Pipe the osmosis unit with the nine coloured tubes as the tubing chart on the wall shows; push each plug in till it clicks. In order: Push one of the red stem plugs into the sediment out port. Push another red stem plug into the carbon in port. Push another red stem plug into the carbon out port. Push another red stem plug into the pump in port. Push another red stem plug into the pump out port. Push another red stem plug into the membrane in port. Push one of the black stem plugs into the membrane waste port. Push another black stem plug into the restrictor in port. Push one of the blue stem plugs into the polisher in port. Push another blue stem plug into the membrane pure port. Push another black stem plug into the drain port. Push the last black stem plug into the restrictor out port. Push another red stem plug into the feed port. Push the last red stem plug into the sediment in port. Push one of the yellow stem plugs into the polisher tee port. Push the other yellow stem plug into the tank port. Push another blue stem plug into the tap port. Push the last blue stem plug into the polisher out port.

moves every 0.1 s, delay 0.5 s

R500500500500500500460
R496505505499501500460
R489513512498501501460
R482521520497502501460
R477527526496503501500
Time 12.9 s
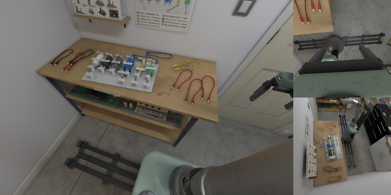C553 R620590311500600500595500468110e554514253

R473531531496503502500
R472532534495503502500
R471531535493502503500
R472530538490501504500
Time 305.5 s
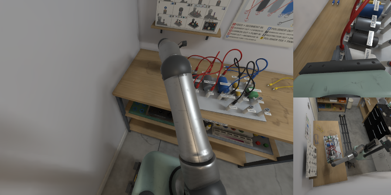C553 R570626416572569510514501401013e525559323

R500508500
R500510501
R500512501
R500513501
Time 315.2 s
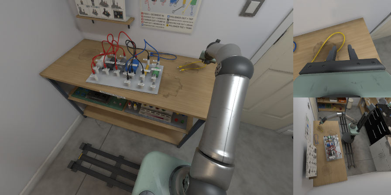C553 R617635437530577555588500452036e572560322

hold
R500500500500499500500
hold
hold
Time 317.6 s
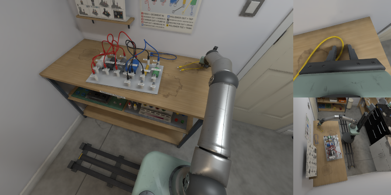C553 R624650446530577557589500454036e578580330

hold
hold
R501490491500504500500
R501479482500509500500
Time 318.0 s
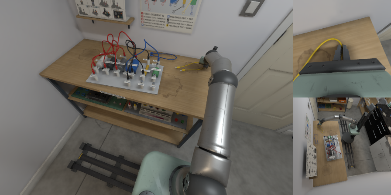C553 R624650446530576557588500453005e578580330

R499472472500514500500
R498475464500519500500
R496477458500522500500
R494482456499524500500
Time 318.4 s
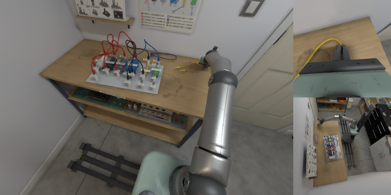C553 R624649445531577557588500453005e578580330

R491487455499526500500
R487490455499526500500
R483494455499526500500e462487492
R480497456499526500500
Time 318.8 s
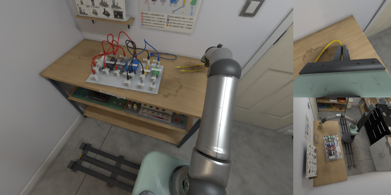C553 R623638432543576549575501434005e568564326

R478500457499526500500
R477502457499525500500
R479505456499524500500
R482508457499523500500
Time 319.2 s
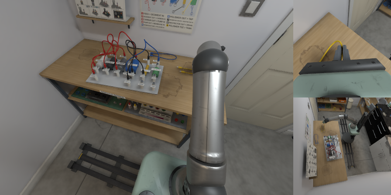C553 R619633412557576530545501411005e550552321

R488516459499519500500
R494524463499515500500
R500527471499509500500
R504527480499505500500
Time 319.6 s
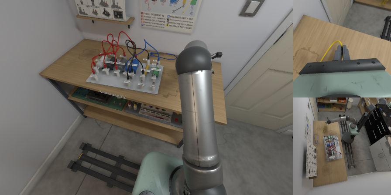C553 R609633393564577506509501400005e535549318

R505523486
R505518491
R503509496
hold
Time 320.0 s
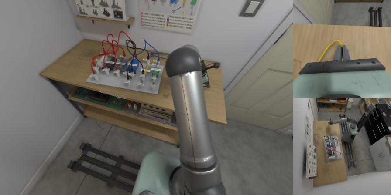C553 R605640376563577489483500401005e528549316

hold
hold
R500500500500500500525
hold
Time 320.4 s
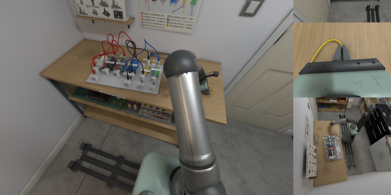C553 R607649371563577487480500402005e527552319

hold
hold
R495494501
R487484502
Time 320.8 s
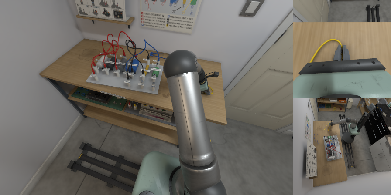C553 R607650371563577487480500402010e527552319

R480477505501502503500
R478475509503504509500
R482480513504506516500
R489488513506508522500
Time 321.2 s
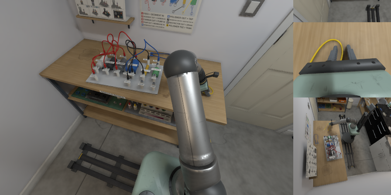C553 R607649371563577487480500402030e527552319

R494495514508510525500
R495498514509510526500
R494500516510510526500
R492501518511511525500
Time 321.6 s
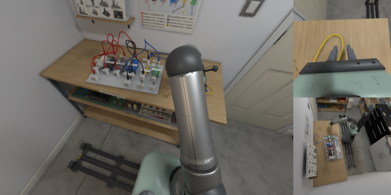C553 R599640374555583487476501403030e527546314

R492501520512511524500
R493501523513511523500
R496501524514511523500
R498502523515511523500
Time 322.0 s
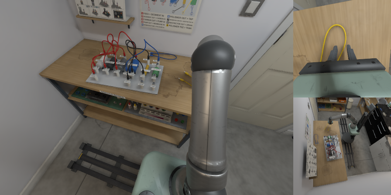C553 R595637380520598492462500407030e543542312

R500501523516511522500
R500500523517510521500
R499501523518510521500
R498504525519511520500
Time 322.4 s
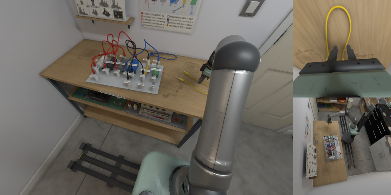C553 R592637389485598510447501415030e558542312

R495506527518510518500
R492509528516509516500
R491511525513507511500
R491512519508504506500
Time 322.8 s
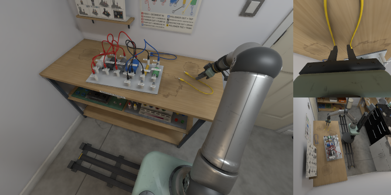C553 R591637399459583536435500424030e572545310

R493509511
hold
hold
R500500500
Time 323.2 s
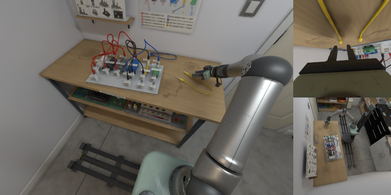C553 R588640411447559561425500434030e584551310

hold
R498502503500500501500
R494506508
R490509512
R489510512
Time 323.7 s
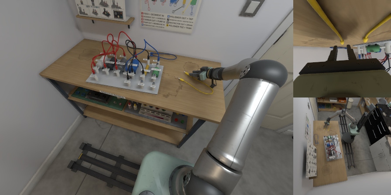C553 R586643415446555564423501436030e587555312

R491509511
R493508509
R494505506
hold
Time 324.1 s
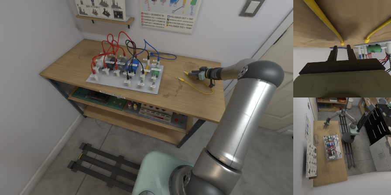C553 R584645417446554564423500436030e587557313

hold
R501500500499500500470
hold
hold
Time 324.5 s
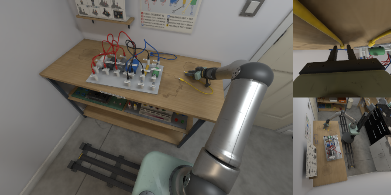C553 R580648422446554564424500436030e585561317

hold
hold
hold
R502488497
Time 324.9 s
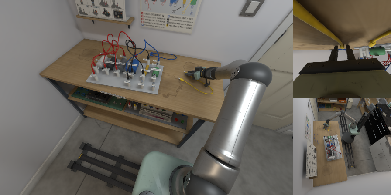C553 R580648422446555564423499436014e585561318

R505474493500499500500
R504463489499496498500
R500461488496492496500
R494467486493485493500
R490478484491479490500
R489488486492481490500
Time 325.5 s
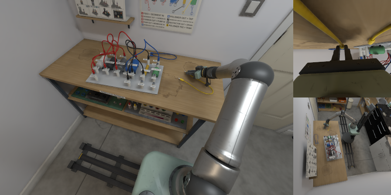C553 R580645421446555564424500436014e585560317

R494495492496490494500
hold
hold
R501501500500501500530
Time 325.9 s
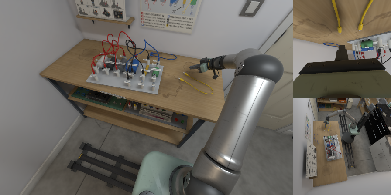C553 R580630415441563550435500424000e580552313

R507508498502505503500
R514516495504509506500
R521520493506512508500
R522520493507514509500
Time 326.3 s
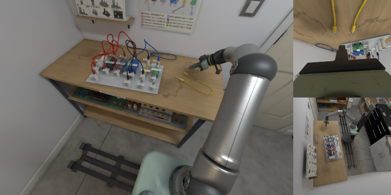C553 R578628412440570539446501416000e577551314

R515520499506512507500
R504520506504508504500
R496516510503504502500
R494511509
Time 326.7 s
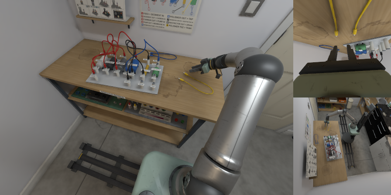C553 R582632411440565547438500421030e580551313

R495505506
hold
R500500500
hold
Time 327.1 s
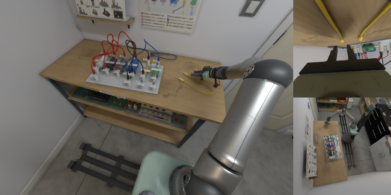C553 R586641411443555561427500432030e587554310

hold
hold
R500500499
hold
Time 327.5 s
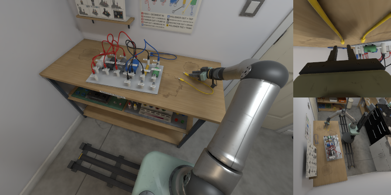C553 R585643414443554562427501432030e588556312

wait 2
R495503504499499501500
R490507509499498501500
R488510511
R489510511
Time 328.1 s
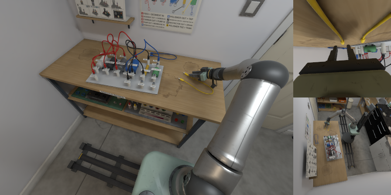C553 R585643413443554562427501432030e588556312

R491508509
R494507507
R497503503
R499501501
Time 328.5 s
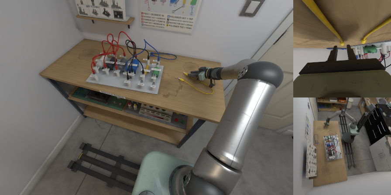C553 R582645416442555560428499431030e587558314

hold
R500500500500500500470
R500500500
hold
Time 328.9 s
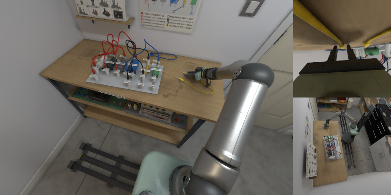C553 R579648419442554560428499431030e586561317

hold
hold
hold
R503488497
R505474494500499499500
